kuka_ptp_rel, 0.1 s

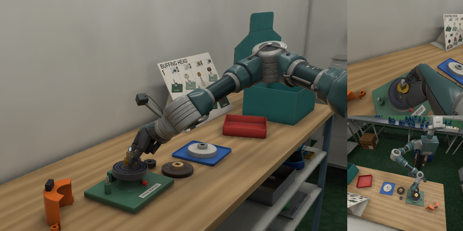R joints 102 42 -115 106 -137 72 -32, 645 -151 103, 48 30 -83, 52 -85 -1, 16, tips 15 25 124, 15 68 125, 6 43 67, -10 40 60, -21 40 54. Torso joints 664. Base. Camera 160 743 538, 36 -89 -29, -93 -38 1

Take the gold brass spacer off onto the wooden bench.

PTP_REL {A1 0.62, A2 0.26, A3 0.28, A4 0.15, A5 0.67, A6 0.20, A7 -0.64}
GRIP(1.5)
SET_middle({middle_x 0.0, middle_y 0.0, middle_z -1.9})
SET_ring({ring_x 0.1, ring_y 1.0, ring_z -1.7})
SET_little({little_x 0.0, little_y 0.5, little_z -1.3})
